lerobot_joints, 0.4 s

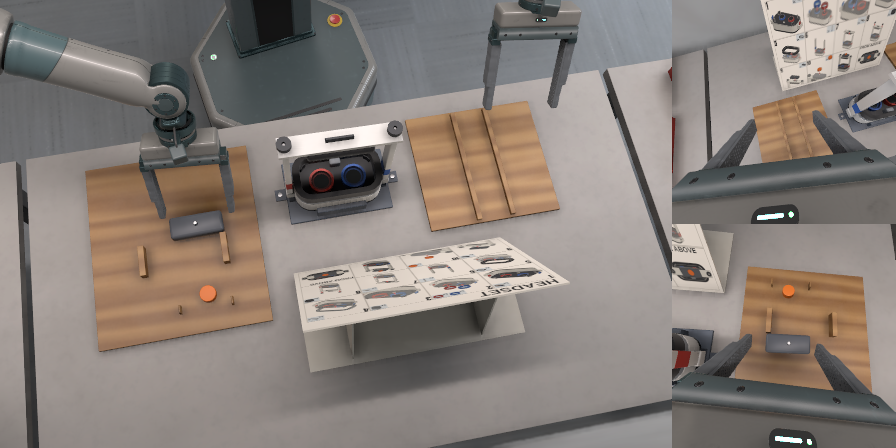R joints 101 56 -124 121 -128 64 92, 608 -346 80, 44 -11 -89, -25 -97 0, 117. L joints 118 52 -125 118 68 -48 -122, 666 256 222, 55 -18 -82, -30 -95 0, 105. Torso joints 695. Camera 1052 -258 1218, -27 12 -95, 35 94 2
{"right_j1.pos": 100.9, "right_j2.pos": 55.9, "right_j3.pos": -123.6, "right_j4.pos": 120.9, "right_j5.pos": -127.6, "right_j6.pos": 63.8, "right_j7.pos": 92.5, "right_grip.pos": 92, "left_j1.pos": 117.5, "left_j2.pos": 52.4, "left_j3.pos": -124.7, "left_j4.pos": 118.4, "left_j5.pos": 68.1, "left_j6.pos": -48.2, "left_j7.pos": -122.0, "left_grip.pos": 82, "t1.pos": 695.0}

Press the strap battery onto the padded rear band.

{"right_j1.pos": 96.4, "right_j2.pos": 58.5, "right_j3.pos": -123.6, "right_j4.pos": 119.1, "right_j5.pos": -134.2, "right_j6.pos": 58.4, "right_j7.pos": 87.9, "right_grip.pos": 92, "left_j1.pos": 117.5, "left_j2.pos": 52.4, "left_j3.pos": -124.7, "left_j4.pos": 118.4, "left_j5.pos": 68.1, "left_j6.pos": -48.2, "left_j7.pos": -122.0, "left_grip.pos": 82, "t1.pos": 694.9}
